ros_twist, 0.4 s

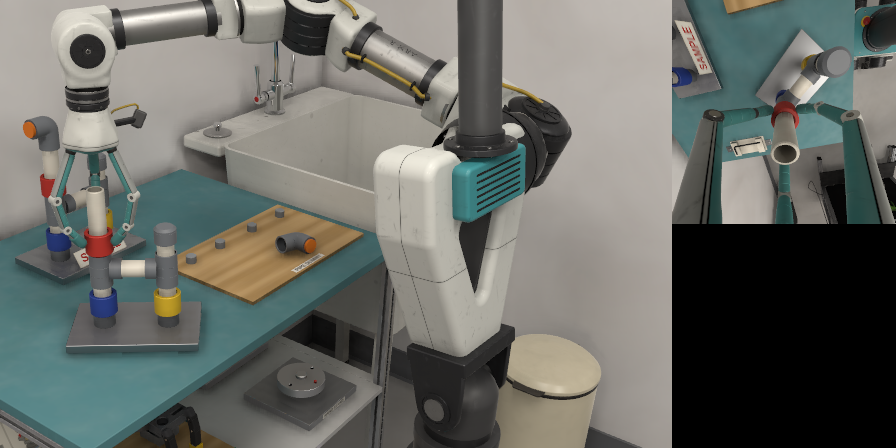R 543 199 171, 0 0 -100, -81 59 1, 40, tips 0 -25 199, 24 14 199, -23 14 199. Base. Camera -472 880 759, 57 -70 -43, -76 -65 5

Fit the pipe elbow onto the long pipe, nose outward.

twist: {linear: {x: 0.000, y: -0.013, z: 0.185}, angular: {x: 0.01, y: -0.01, z: 0.05}}
gripper: {position: 0.059}
thumb: {thumb_x: 0.000, thumb_y: -0.027, thumb_z: 0.003}
index: {index_x: 0.018, index_y: 0.010, index_z: 0.001}
middle: {middle_x: -0.020, middle_y: 0.012, middle_z: 0.001}
cmd_vel: {linear: {x: 0.000, y: 0.000}, angular: {z: 0.000}}
